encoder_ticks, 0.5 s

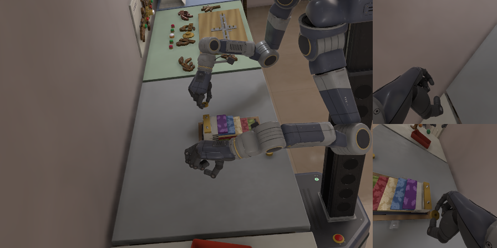R joints 31 23 -53 100 39 -81 -32, 441 -42 86, 0 0 -100, 48 88 0, 12, tips 18 28 106, 18 65 108, 7 45 63, -10 43 56, -22 42 51. L joints -74 -33 110 104 71 -54 -52, 468 437 192, 53 10 -84, -82 29 -49, 18, tips 17 -24 107, 17 -70 108, 6 -44 74, -10 -40 66, -21 -39 60. Torso joints 620. Base. Camera 390 1211 944, 9 -80 -60, -99 -1 -14
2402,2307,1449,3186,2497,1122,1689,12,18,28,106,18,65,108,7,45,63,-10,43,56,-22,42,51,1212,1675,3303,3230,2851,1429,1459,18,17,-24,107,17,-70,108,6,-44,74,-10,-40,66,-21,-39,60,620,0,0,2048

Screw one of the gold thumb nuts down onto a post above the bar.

2362,2399,1457,3075,2649,1099,1514,0,18,34,104,19,59,105,7,44,63,-10,42,56,-21,42,51,1212,1676,3303,3231,2851,1428,1459,18,17,-24,107,17,-69,107,6,-44,74,-10,-40,66,-21,-39,59,620,0,0,2048
